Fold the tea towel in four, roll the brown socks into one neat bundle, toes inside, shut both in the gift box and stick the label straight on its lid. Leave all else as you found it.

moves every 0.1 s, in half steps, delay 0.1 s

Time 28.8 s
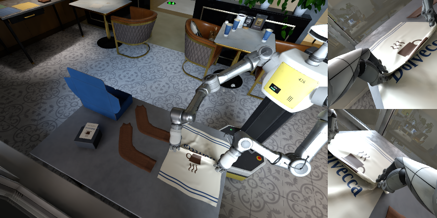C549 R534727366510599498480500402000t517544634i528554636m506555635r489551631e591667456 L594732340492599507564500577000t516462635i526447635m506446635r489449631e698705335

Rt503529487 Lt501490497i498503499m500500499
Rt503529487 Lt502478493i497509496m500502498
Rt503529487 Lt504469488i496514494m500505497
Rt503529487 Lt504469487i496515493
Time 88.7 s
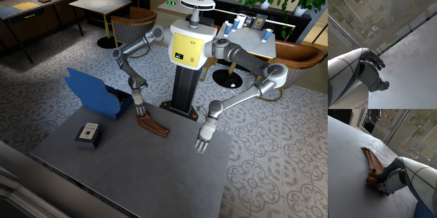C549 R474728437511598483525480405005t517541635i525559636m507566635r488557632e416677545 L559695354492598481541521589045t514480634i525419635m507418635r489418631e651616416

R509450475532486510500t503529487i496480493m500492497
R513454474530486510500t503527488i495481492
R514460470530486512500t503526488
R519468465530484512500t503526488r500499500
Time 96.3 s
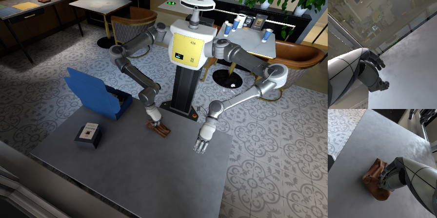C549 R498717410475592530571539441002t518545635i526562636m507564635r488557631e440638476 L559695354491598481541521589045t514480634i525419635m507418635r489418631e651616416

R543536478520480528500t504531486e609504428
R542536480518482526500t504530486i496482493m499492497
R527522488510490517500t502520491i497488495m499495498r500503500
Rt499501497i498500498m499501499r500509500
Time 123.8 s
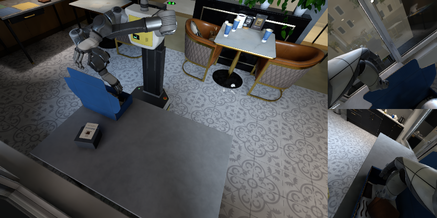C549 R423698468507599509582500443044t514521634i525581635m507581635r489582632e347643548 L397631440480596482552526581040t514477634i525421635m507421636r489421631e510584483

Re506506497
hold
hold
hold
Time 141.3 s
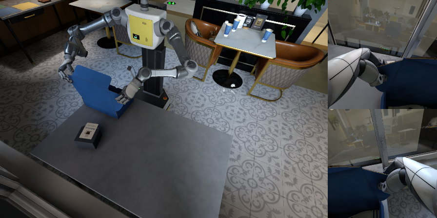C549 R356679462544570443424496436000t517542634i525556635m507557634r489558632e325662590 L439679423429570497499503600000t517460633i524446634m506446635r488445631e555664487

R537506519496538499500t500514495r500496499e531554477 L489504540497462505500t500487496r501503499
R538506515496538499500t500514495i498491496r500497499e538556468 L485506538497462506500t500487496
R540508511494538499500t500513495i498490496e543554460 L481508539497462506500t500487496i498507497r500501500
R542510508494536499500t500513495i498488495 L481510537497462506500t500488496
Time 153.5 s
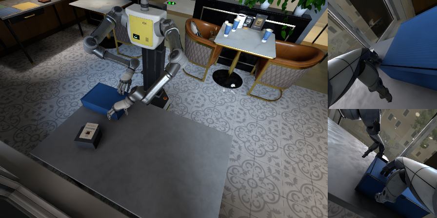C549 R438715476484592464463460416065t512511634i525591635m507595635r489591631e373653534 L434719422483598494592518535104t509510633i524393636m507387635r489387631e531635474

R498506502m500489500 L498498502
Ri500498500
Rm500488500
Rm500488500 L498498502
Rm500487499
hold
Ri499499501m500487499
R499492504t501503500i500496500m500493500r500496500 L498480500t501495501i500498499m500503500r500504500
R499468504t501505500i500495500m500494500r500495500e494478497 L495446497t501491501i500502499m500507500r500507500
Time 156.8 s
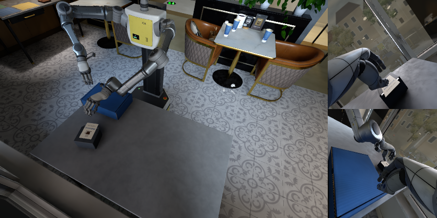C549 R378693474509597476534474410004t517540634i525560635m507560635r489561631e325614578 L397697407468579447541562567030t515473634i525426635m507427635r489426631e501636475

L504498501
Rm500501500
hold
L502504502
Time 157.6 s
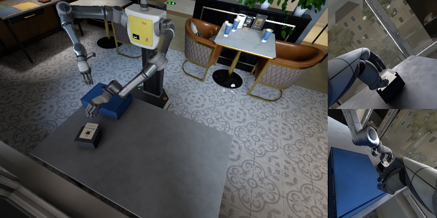C549 R378693473509597475534474410003t517541634i525560636m507561636r489561631e325614578 L397709407468579448541561567030t515473634i525426635m507427635r489426631e498646477

L501532478
L500510470
L499502466
L498502470
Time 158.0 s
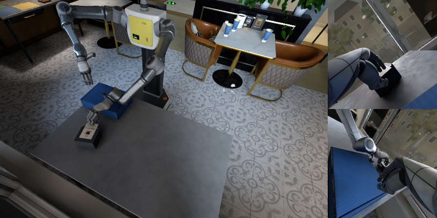C549 R378692473509597475534474410003t517541634i525560636m507561636r489561631e325614578 L397715402468579447541562567030t515473634i525426635m507427635r489426631e495652479

L500500482
hold
hold
Lt500499500i500501500m500502500r500502500
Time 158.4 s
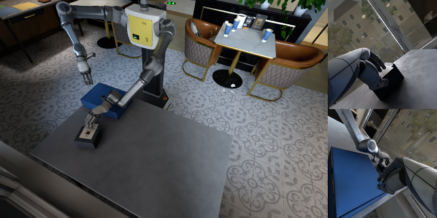C549 R378693473509597475534474410003t517541634i525560636m507561636r489561631e325614578 L396716397468579448541561567030t515473634i525426635m507427635r489426631e492654480

Lt501495500i500504500m500505500r500505500
Lm500505500r500505500
Lt501496500i500504500m500505500r500505500
Lt501497500i500504500m500505500r500505500
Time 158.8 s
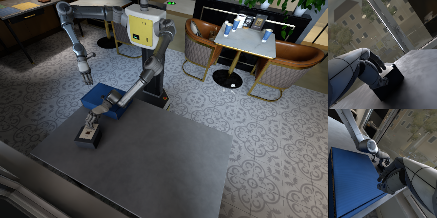C549 R378693473509597475534474410003t517541634i525560636m507561636r489561631e325614578 L396716397468579447541562567022t515468634i525430635m507432635r489431631e492654480

Lt500497500i500504500m500505500r500505500
Lt501496500i500504500m500500499r500505500
Li500504500m500500499r500505500
Lt500502500i500504500r500505500
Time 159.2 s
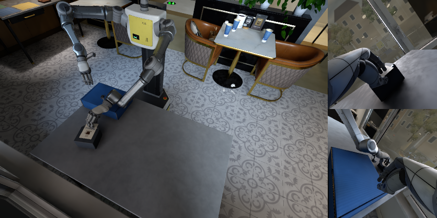C549 R378692473509597475534474410003t517541634i525560636m507561636r489561631e325614578 L396716397468579447541562567015t516465634i525435635m507433635r489437631e492654480

Lt500497499i499501499m500502499r500501500
Lt501492498i499503499
Lt501492498
Lt500494499r500501500
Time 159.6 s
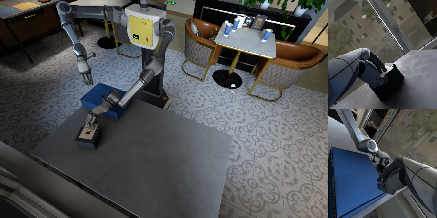C549 R378692473509597475534474410003t517541634i525560636m507561636r489561631e325614578 L396716397468579447541562567013t516464634i525435635m507434635r489439631e492654480

Lt500495499m499502500
Lt500496499i500504498
Lt500495499
Lt500495499i500503499
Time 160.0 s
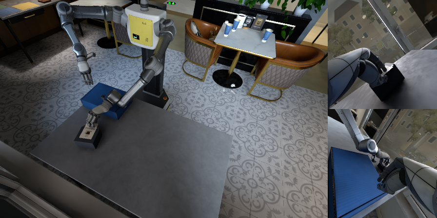C549 R378692473509597475534474410003t517541634i525560636m507561636r489561631e325614578 L396715397468579447541562567011t516462634i525436635m506435635r489440631e492654480

L502500502t500495499
L503496510t500496499
L502490518t500496499e501484496
L502486526t500497499i499506498m500502499r500501499
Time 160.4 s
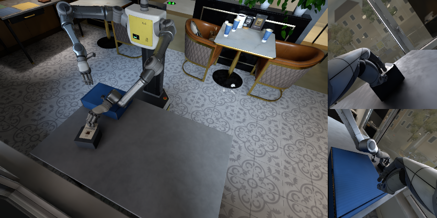C549 R378693473509597475534474410003t517541634i525560636m507561636r489561631e325614578 L397715397468578447541562567008t517459633i525436635m506435635r489440631e493654480

L506478529t499497499m500503499
L508468529t500495499
L506458529t500495498i500502500
L506452527t500495498i500502500m500501500
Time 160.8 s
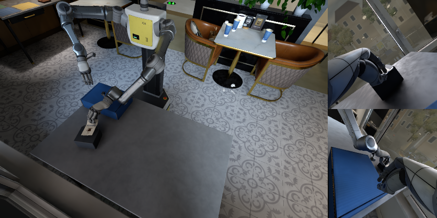C549 R378692473509596475534474410003t517541634i525560636m507561636r489561631e325614578 L397710404468579447541562567000t518455632i524441633m506438634r489441630e498646477

L504448530t500495498i499504499m500502500e513456490
L505450534t500495499i499504499e513454492
L507448539502502502500t500493498i499505498m500503499e517456492
L511454553503502508500t500492497i499506498e527472492
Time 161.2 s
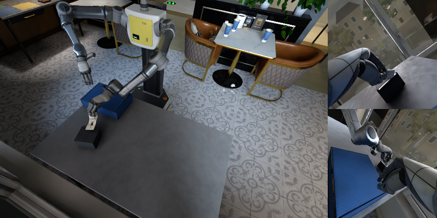C549 R378693473509597476534474410003t517541634i525560636m507561636r489561631e325614578 L398701409468579447541562567000t518454632i524442634m506439634r489441630e501638475

L514460569506504513500t500490497i499507498m500504499e535480493
L516468585507506519500t500489496i499508497r500501500e542494494
L519470592509506523500t500488495i499509496e546504496
L519474596509506523500t500487494i499510496m500505498e544508498
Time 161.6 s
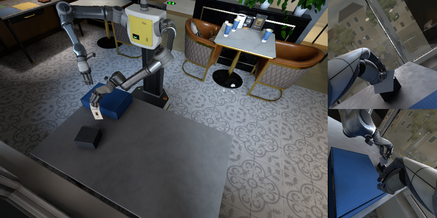C549 R378693473509597476534474410003t517541634i525560636m507561636r489561631e325614578 L400692426458576451536563568000t518453632i524442634m506439635r489442630e513632473

L519472596509506523500t500487495r500501500e542512500
L517474597510508525500t500487495e536518501
L517474597510508525500t500487495e533516502
L517476597510508525500t500486494i498510496m500505498r500501500e527520502
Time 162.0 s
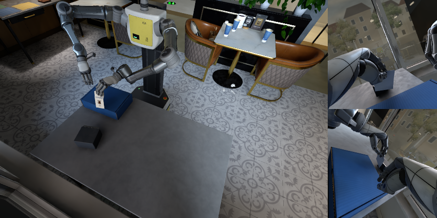C549 R378692473509597475534474410003t517541634i525560636m507561636r489561631e325614578 L403686444445572458529564571000t518453632i525442634m506440635r489443631e519633473

L517474591507506523500t500486494e523524503
L512484557506504513500t500486495
L503494524503502506500t500486495r500501500
Lt501486495m500506498
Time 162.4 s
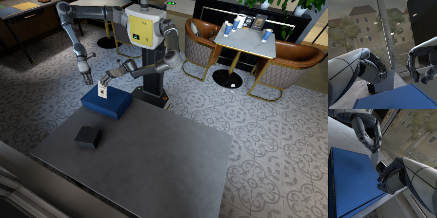C549 R378692473509597475534474410003t517541634i525560636m507561636r489561631e325614578 L406681462433565464523564573000t518453632i525442634m507440635r489444631e524637474

Lt501486494i497511496
L502504502500500502500t501486494r500501500
L503522504503498510500t501485494i498512495m499506497
L503542506506494515500t501485494i498512495m499506497e493554507
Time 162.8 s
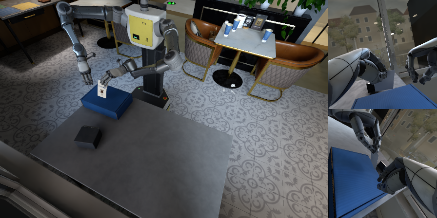C549 R378693473509597476534474410003t517541634i525560636m507561636r489561631e325614578 L406682462432564464521564574000t518453633i524442635m507441635r489445631e525640474

L501548508504496514500t501485494r500501500e491550507
L503542508t501485493
L503536510t501485493r500501499
L506534511t501485494r500501499
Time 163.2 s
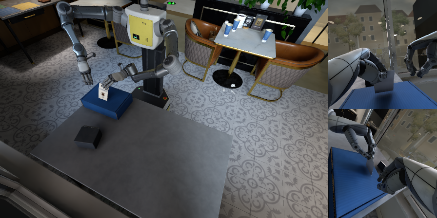C549 R378693473509597476534474410003t517541634i525560636m507561636r489561631e325614578 L406692463428560464515563576000t518454633i524442635m506441635r489446631e523649475

L506530513t501483493m500505498r500501500
L508528515t501483493r500500501e495520505
L508526515t501484493e495518505
L508526515t501484493r500501500e497522506
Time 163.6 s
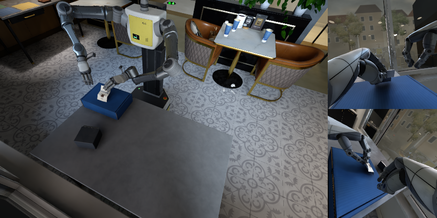C549 R378693473509597475534474410003t517541634i525560636m507561636r489561631e325614578 L407698465428560464515564576000t518454633i524443635m507441635r489446630e523653476

L508528515t501484493e497520506
L506528515t501484494e495522507
L506528513t501484494r500501500e495522507
L506526513t501484494e495522507
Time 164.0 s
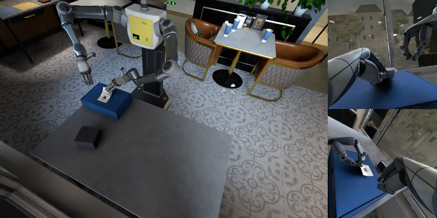C549 R378692473509597475534474410003t517541634i525560636m507561636r489561631e325614578 L408704468428560464515564576000t518454633i524443635m507441635r489447630e523657478

L505514509t501484493e496508503
L503506506t501485493r500503499e498502500
L502504502t501485494m499506497
Lt501486494
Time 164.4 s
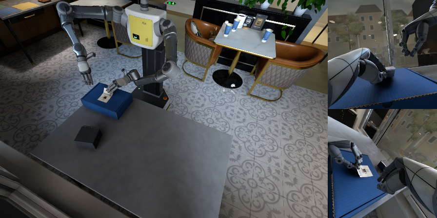C549 R378692473509597475534474410003t517541634i525560636m507561636r489561631e325614578 L409707470428559464515564575000t518453633i524442635m507440635r489446631e523660478

Lt501486494
Lt501486494
R506500497500498500500 Lt501486494
R533510475500492500500 Lt500486494
R562524453500486500500 Lt500486494
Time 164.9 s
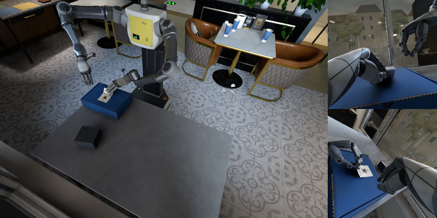C549 R379693473510597476535474410003t517541634i525560636m507561636r489561631e327615575 L409707470428559464515564575000t518453633i524443635m506441635r488446631e523660478

R579530441500484500500 Lt500486494
R581530440500484500500 Lt500486494
R575528445500484500500 Lt500486494
R564528453498486500500 Lt500486494
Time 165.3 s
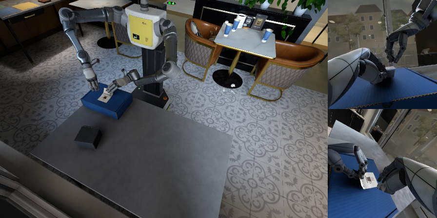C549 R393699461512597478544474414003t517541634i525560636m507561636r489561631e334619562 L409707470428559464515564575000t518453633i524443635m506441635r488447631e522660478

R544528468498490500500 Lt500486494
R522530485 Lt500486494
R508530497 Lt500486494
R502528500498500500500 Lt500486494
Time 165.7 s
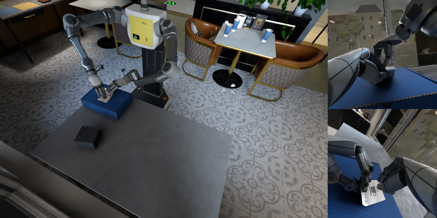C549 R403706454514597478551474418003t517541634i525560636m507561636r489561631e341627552 L409707470428559464515564575000t518453633i524443635m506441635r488447631e522660478

R500528500 Lt500486494
R500526502 Lt500489496i499510496m500505498r500502499
R501520504 L502502502t500496499i500503499m500502500r500501500
Lt500501500i500499500m500499500r500499500
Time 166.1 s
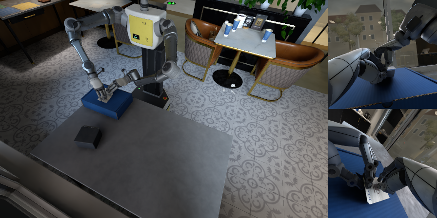C549 R403710454514596478551474418000t518544633i525560636m507561636r489561631e341631552 L409707470428559464515564575000t518454633i525443635m506440635r488446631e522660478

Rt499495502
Rt499494503 Lt500501500i499499500r500499500
Rt499493503 Lt500502500m500499500r500499500
Rt498492503 Lt499504500i500497500m500497500r500497500
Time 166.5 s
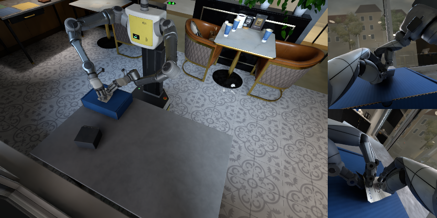C549 R403710454514596478551474418000t518545633i525560636m507561636r489561631e341631552 L409707470428560464515564576000t518454633i524440635m506439635r488444632e522660478

Rt498491503 Lt498510501i500492500m500493500r500495500
Rt498490502 Lt498513501m500494500r500491499
Rt498489502 Lt498512501i501495500m500497500r500491499
Rt498489502 Lt499509501r500493500
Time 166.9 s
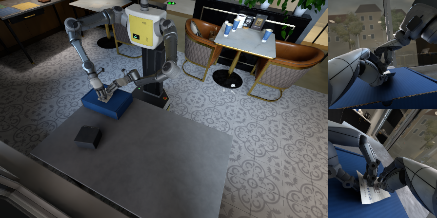C549 R403710454514596478551474418000t518544634i525560636m507561636r489561631e341631552 L409708470428560464515564576017t516465634i524433635m506432635r488437631e523660478

Rt498489503
Rt498488503
L500496502t500501500
Rt498487503
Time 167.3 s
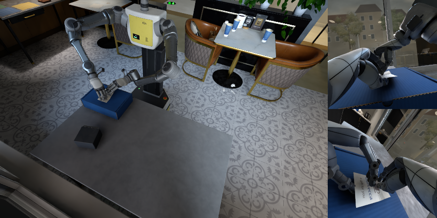C549 R403710454514596478551474418001t517544634i525560636m507561636r489561631e342631552 L409708470428560464515564576023t515471634i525432635m506432635r488432631e523660478

L500496502t500499500
Rt498486503 L503496504t500499500
L510494513t500498500
L519494522
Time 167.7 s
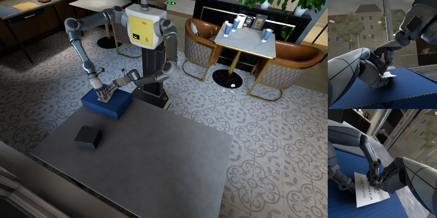C549 R403710454514596478551474418001t517543634i525560636m507561636r489561631e342631552 L409707470428560464515564576020t515469634i525432635m506432635r488432631e523660478

Rt497486503 L524492529t500500501
Rt497485503 L526494525500500498500t500498500i500501500m500502500r500501500e514496500
Rt497485502 L523496519499504494500t501494500i500504500m500505500r500505500e514484496
Rt497485502 L522494511499506490500t501493500
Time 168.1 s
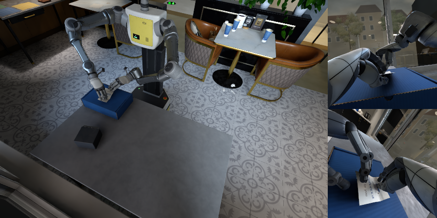C549 R404710454514596478551474418001t517543634i525560636m507561636r489561631e342631552 L414706475429560464516564575018t516467635i525433635m506433635r488433631e527659478

L523492505498510484500i500504500m500505500r500505500
Rt497484503 L524492499495514478500t501496500i500504500r500503500
L527492492494518475500t501495498i499503499m500502499
Rt497484504 L527492488494520473500t500499500i500501500m500501500e529424488
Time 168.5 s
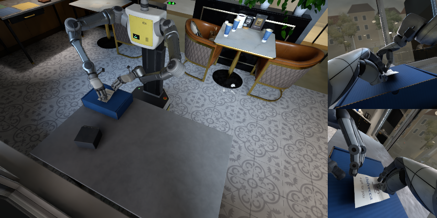C549 R404710454514596478551474418002t517542633i525560636m507561636r489561631e342631552 L419705476433567468528563572006t517460635i525438635m506439635r488438631e531653477

Rt497484504 L526490486494520471500i500501500
Rt497483504 L524490487496520470500i500501501
Rt497483503 L526492486496520470500
L526492484494520471500
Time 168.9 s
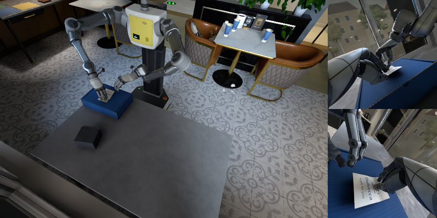C549 R404710454514596478551474418002t517542634i525560636m507561636r489561631e342631552 L425704473446580474553557563004t517459635i525440636m506440635r488439631e538634475

Re502518498 L524494487494520471500e510432501
Rt497482503 L520496487494518473500e502438502
L517504490497514478500e500458502
L513510490498510484500
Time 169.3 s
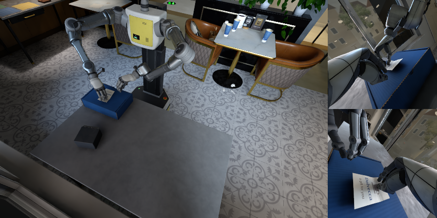C549 R404710453514596478551474418002t517542634i525560636m507561636r489561631e342631552 L431703471458588476570548553003t517459635i525440636m506440635r488439631e540624475

Rt497483503 L509522493499506490500
L505526493
L503530494500502498500
L501530496
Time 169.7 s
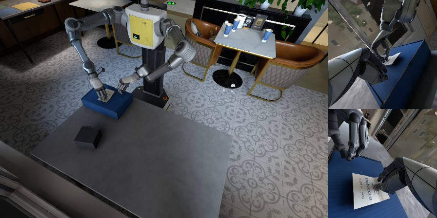C549 R404710453514596478551474418002t517541634i525560636m507561636r489561631e342631552 L433707469464590477576543548003t517459635i525440636m506440635r488439631e540623476

R498514502 L500520498e490510497
R496510501 Le494502497
R491508491
R487510480 Lt499505501
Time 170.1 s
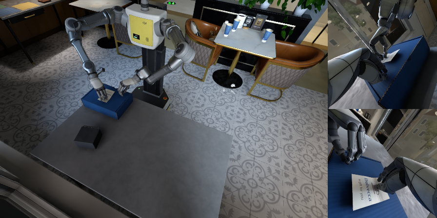C549 R404710453514596478551474418003t517540634i525560636m507561636r489561631e342631552 L434711468464590478577543548000t518455633i525440636m506440635r488439631e540625475

R484510472t498486502 Lt499507502
R482512474t498489502 Lt499508502
R491514495t498492502 Lt498509502
R502516518t499494501
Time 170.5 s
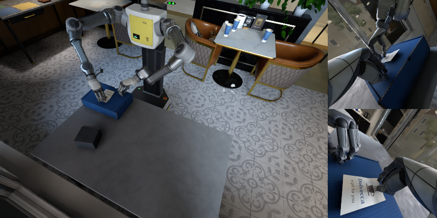C549 R402709448514597478551474418009t516535636i525560636m507561636r489561631e344629549 L434711468464590477577543548000t518455633i525440636m506440635r488439631e540625475

R511516533t499494501 Lt498510503
R515514538t499492501 Lt498510503
R515512538t498491502 Lt498510503
R515512538t498491502 Lt498511502
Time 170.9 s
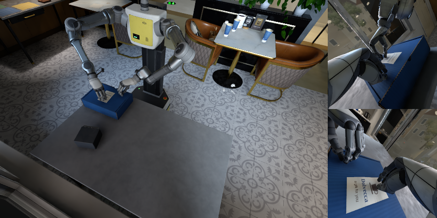C549 R404710454513596477551474418004t517540635i525560636m507561636r489561631e341631553 L433711468464590478577543548000t517456634i525440636m506440635r488439631e540625475

R515510538t498491502 Lt498512502
R515510538
R513510539t498491501 Lt498513503
R513510537
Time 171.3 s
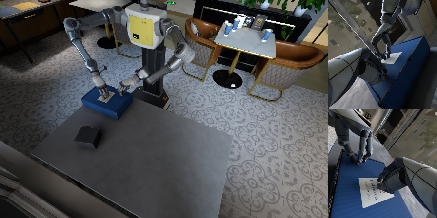C549 R407710461513596477551474418003t517541635i525560636m507561636r489561631e338632557 L433711468464590478577543548001t517457633i525440636m506440635r488439631e540625475

R515508536 Lt498513503
R515508536e491504511 Lt497514503
R515508536
R515508534t499492502
